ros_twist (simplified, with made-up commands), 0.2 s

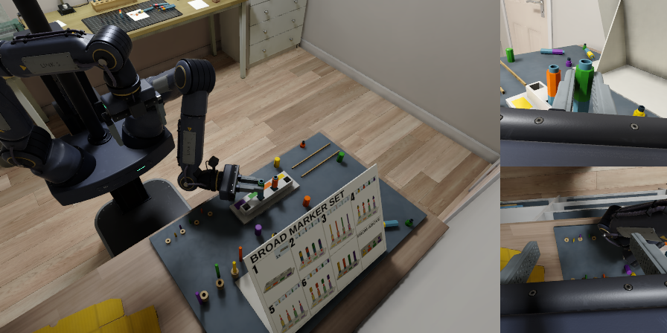R 371 70 1187, 0 0 -100, 0 100 0, 110. L 582 302 963, 72 69 0, 69 -72 0, 19. Base. Camera 963 -65 1726, -47 40 -78, 63 77 2

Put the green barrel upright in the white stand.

right_twist: {linear: {x: 0.000, y: 0.000, z: 0.000}, angular: {x: 0.00, y: 0.00, z: 0.00}}
right_gripper: {position: 0.110}
left_twist: {linear: {x: 0.000, y: 0.000, z: -0.015}, angular: {x: 0.00, y: 0.00, z: 0.00}}
left_gripper: {position: 0.017}
cmd_vel: {linear: {x: 0.000, y: 0.000}, angular: {z: 0.00}}
